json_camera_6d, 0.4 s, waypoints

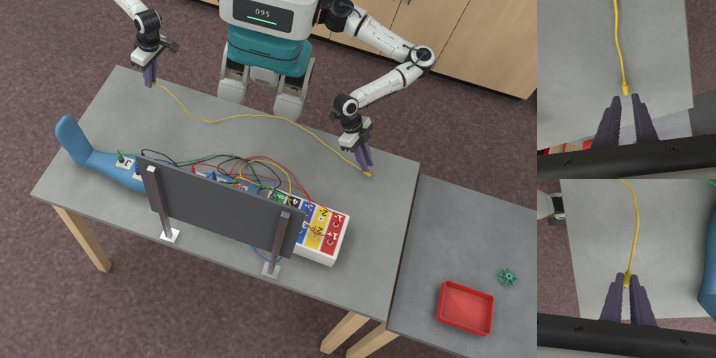R -397 -327 1620, -18 50 84, -44 73 -53, 11. L 339 -47 1660, 38 71 59, 60 -67 43, 19. Base. Camera 1449, 8 -48 -87
{"right": {"position": [-0.397, -0.327, 1.620], "rotation": [0.882, 0.462, -0.090, -0.435, 0.729, -0.528], "gripper": 0.011}, "left": {"position": [0.339, -0.047, 1.660], "rotation": [-0.700, -0.193, 0.688, 0.605, -0.673, 0.426], "gripper": 0.019}, "base": [0.000, 0.000, 0.000]}

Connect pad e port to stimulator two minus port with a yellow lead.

{"right": {"position": [-0.397, -0.327, 1.620], "rotation": [0.882, 0.462, -0.090, -0.435, 0.729, -0.528], "gripper": 0.000}, "left": {"position": [0.344, -0.026, 1.688], "rotation": [-0.689, -0.185, 0.700, 0.611, -0.668, 0.425], "gripper": 0.019}, "base": [0.000, 0.000, 0.000]}
